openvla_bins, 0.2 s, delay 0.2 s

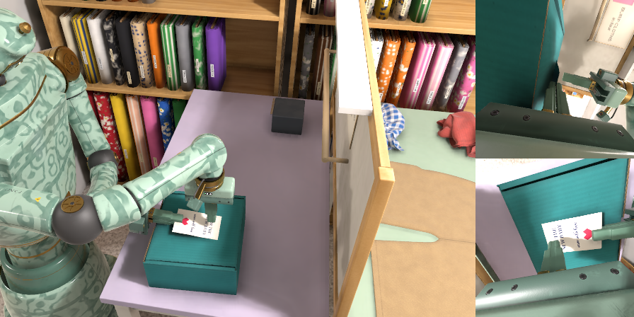R -64 143 1040, 0 75 66, -99 -7 8, 0. L -151 154 1064, 99 17 2, 14 -73 -66, 0. Base. Camera 944, 0 -75 -66

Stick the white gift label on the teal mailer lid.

128 128 128 128 128 128 0 128 128 129 128 128 128 4 128 128 128
